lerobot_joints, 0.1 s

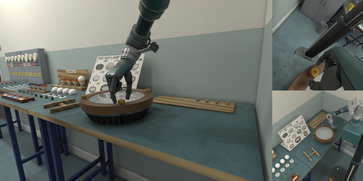R joints 65 58 -95 99 103 -89 -128, 354 -242 108, 0 0 -100, -97 24 0, 26, tips 15 19 124, 15 77 125, 6 43 68, -10 41 60, -22 40 54. Torso joints 820. Base. Camera -85 -577 249, 83 52 -21, 52 -85 -5
{"j1.pos": 65.0, "j2.pos": 57.9, "j3.pos": -94.6, "j4.pos": 98.9, "j5.pos": 102.7, "j6.pos": -88.8, "j7.pos": -127.7, "grip.pos": 27, "thumb_x.pos": 15.1, "thumb_y.pos": 18.8, "thumb_z.pos": 124.0, "index_x.pos": 15.3, "index_y.pos": 76.8, "index_z.pos": 125.3, "middle_x.pos": 6.4, "middle_y.pos": 43.5, "middle_z.pos": 68.3, "ring_x.pos": -10.1, "ring_y.pos": 40.9, "ring_z.pos": 59.6, "little_x.pos": -22.3, "little_y.pos": 40.0, "little_z.pos": 54.4, "t1.pos": 819.8, "forward.pos": 0.0, "left.pos": 0.0, "turn_left.pos": 0.0}

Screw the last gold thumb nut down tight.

{"j1.pos": 66.8, "j2.pos": 59.0, "j3.pos": -93.2, "j4.pos": 100.8, "j5.pos": 104.1, "j6.pos": -91.3, "j7.pos": -126.4, "grip.pos": 26, "thumb_x.pos": 15.5, "thumb_y.pos": 20.2, "thumb_z.pos": 124.0, "index_x.pos": 14.9, "index_y.pos": 74.6, "index_z.pos": 125.3, "middle_x.pos": 6.4, "middle_y.pos": 43.5, "middle_z.pos": 73.7, "ring_x.pos": -10.1, "ring_y.pos": 39.8, "ring_z.pos": 62.1, "little_x.pos": -21.2, "little_y.pos": 38.9, "little_z.pos": 58.4, "t1.pos": 819.9, "forward.pos": -0.1, "left.pos": 0.0, "turn_left.pos": 0.0}
